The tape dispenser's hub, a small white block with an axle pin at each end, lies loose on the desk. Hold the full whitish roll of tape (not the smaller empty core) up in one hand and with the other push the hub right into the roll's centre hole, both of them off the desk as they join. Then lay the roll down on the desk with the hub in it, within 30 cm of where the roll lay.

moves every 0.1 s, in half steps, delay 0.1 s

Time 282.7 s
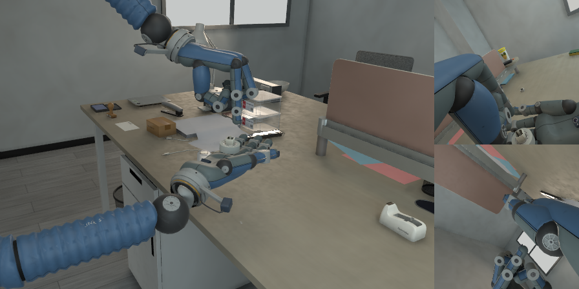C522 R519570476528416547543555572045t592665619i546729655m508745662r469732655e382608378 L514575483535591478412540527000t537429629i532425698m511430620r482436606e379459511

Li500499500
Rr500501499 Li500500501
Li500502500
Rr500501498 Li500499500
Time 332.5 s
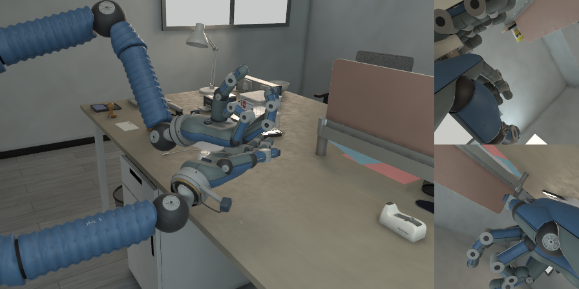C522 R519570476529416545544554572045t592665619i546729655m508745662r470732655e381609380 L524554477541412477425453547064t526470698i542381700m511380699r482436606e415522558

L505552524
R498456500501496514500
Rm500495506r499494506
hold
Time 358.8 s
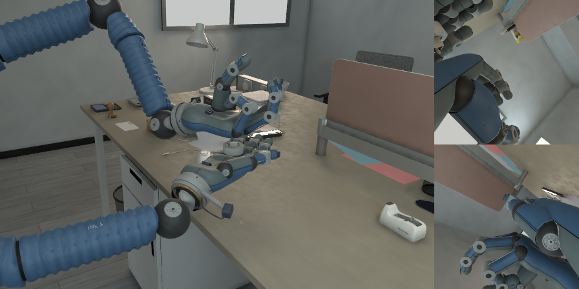C522 R519571475527414544543552574045t592665619i546729655m508745662r469731655e381610381 L525548475542414471426449543064t526470698i542380700m511381699r482435607e412517560

L500502506
L505510514
L505518516
L500520510
L498518504
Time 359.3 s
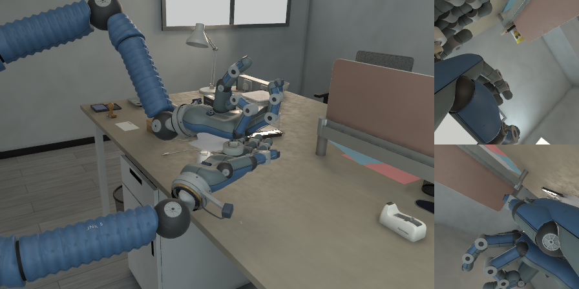C522 R519571475527414544543552574045t592665619i546729655m508745662r469731655e381610381 L526549477542414471426449543064t526470698i542380700m511381699r482435607e413518560

L496514500
R494488498502500502500 L496520498500500496500
R496482500 L494528500500500494500e525536475
R496476502504500504500 L494534502500500492500
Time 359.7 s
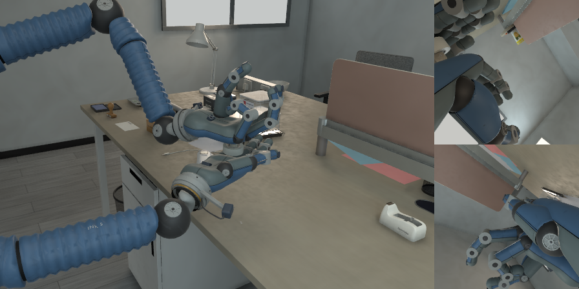C522 R519571475528414544543552574045t592665619i546729655m508745662r469731655e381610381 L526552478541414471425450543064t526470698i542380700m511381699r482435607e414520560

R496468502 L494534502
L494532502500502494500
Rm500497504
hold
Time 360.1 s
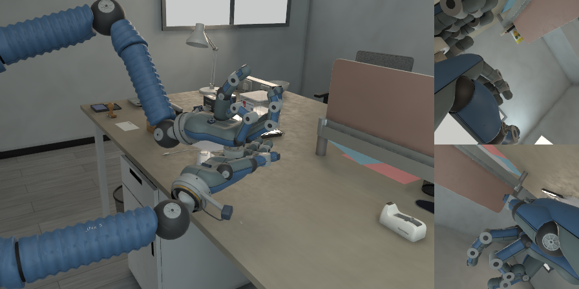C522 R519572475528415544543552573046t592665619i546729655m508747659r469732653e381610381 L526554477540413471425451544064t526470698i542380700m511381699r482435607e415521559

Rm499496505r500498503
Rm499495506
R498470502r500497504
Rm500495506r500496505
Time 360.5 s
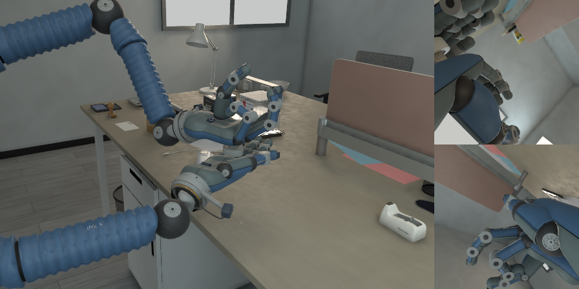C522 R519571475527415544544552573046t592665619i546729655m507747660r469733652e381610381 L526553477541414470426450544064t526470698i542380700m511381699r482435607e414520559

R498476500r500496505 L496522502498498494500
R496486498504500502500m500495505r500496506 L498496500500498498500
R496492498502500502500m500496505 L494484494500498500500
R498496496r501497503 L487486487
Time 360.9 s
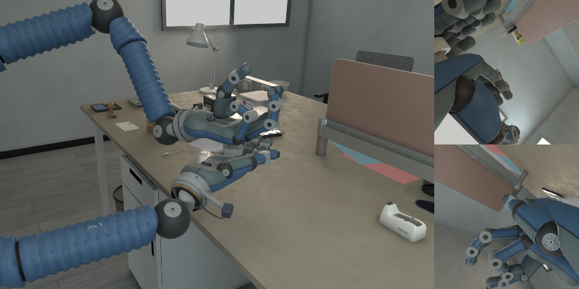C522 R519571475527414544544552574044t592665619i546729655m507743664r469732654e381610381 L526552477542414471426449544064t526470698i542380700m511381699r482435607e413519559

Rm500500501r501497503 L483500481
Rr501499501 L483512477
R500504496m501499500r501501498 L485526481
R500494500502500504500m501500500 L488534491498502494500
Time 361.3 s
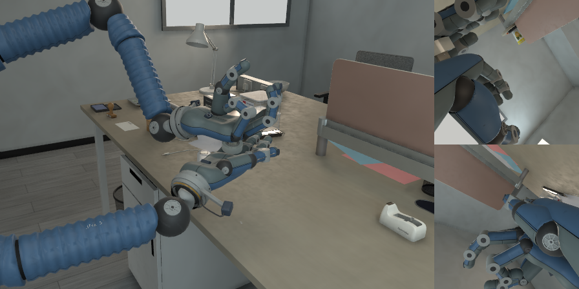C522 R518570475527414544543551574044t592665619i546729655m507742666r469726662e381610381 L525551475543414471426449543064t526470698i542380700m511381699r482435607e413518559

R498486502m500500499r501503495 L490536498496502492500
R498480502504500504500m500502497r500505493 L492536502496500492500
R496476502m500502497r499505492 L494536504498500492500
R496472500502500504500r499505492
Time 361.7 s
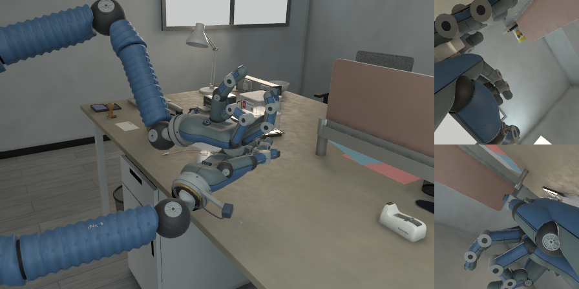C522 R519571475528414543543551574044t592665619i546729655m508743665r471726662e381610382 L523554473541413473425451545064t526470698i542380700m511381699r482435607e415521557

R496472502r499503494
Rr499502495
Rr499499498
Rm499498503r499499498
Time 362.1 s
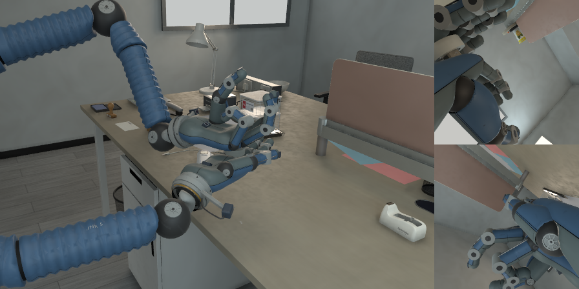C522 R519571474527414544544552574046t592665619i546729655m509746661r470732652e381610381 L523555474541413472425450544064t526470698i542380700m511381699r482435607e415521557

Rr499500500
Rm498498503
Rm498497503r500500502
R494472506506498508500m498497504r500499503 L496524500
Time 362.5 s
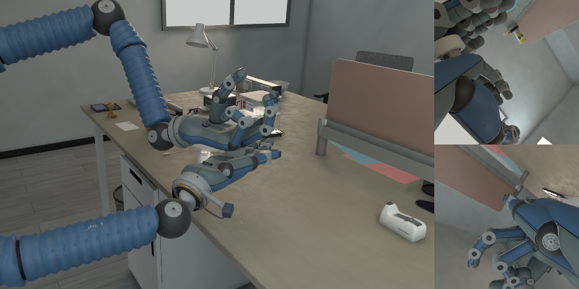C522 R519571474527414544544552573046t592665619i546729655m509746661r469733650e381609381 L523555474541414471425450544064t526470698i542380700m511381699r482435607e415521558

R494470506 L496528500494500490500
R496466506r501498503 L496534500493500488500
R496462506508500508500r501498503 L496538502
R496458508m498496505r501498504 L496542502493500488500
